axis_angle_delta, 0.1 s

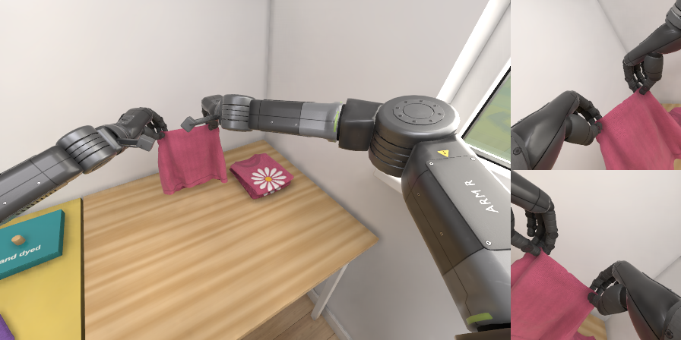R 712 4 284, 49 12 -86, 82 26 50, 0, tips 18 42 123, 21 57 126, 4 56 125, -13 50 121, -27 52 109. L 685 142 284, 57 -29 -77, -76 16 -63, 0, tips 15 -44 122, 21 -58 125, 4 -54 124, -12 -51 121, -27 -53 109. Base. Camera 101 -15 608, 75 -15 -64, -18 -98 1

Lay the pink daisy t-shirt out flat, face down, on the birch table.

right position: -0.4 1.4 -0.2; rotation: 0.93 -0.14 -0.33 1.5; thumb: 0.0 2.1 -1.0; index: -0.1 -1.5 -0.6; middle: 0.0 -0.7 -0.3; ring: 0.0 0.0 0.0; little: 0.0 0.0 0.0
left position: -0.4 1.4 -0.2; rotation: -0.88 0.42 -0.23 2.2; thumb: 0.2 -1.8 -0.8; index: -0.1 1.5 -0.6; middle: 0.0 0.5 -0.2; ring: 0.0 -0.1 0.0; little: 0.0 -0.1 0.0
base: 0.0 0.0 0.0
